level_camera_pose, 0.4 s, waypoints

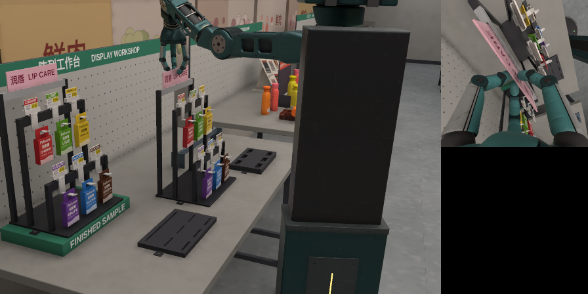R -153 266 1635, 5 100 -1, 15 -1 -99, 14, tips 0 -15 153, 13 8 153, -13 8 152. Base. Camera 700, 1 32 95, 100 -3 0
R462566659505600499515499401014t500500500i500500500m500500500 B500500500

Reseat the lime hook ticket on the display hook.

R462562659505600499515499401019t500497500i502501500m498501500
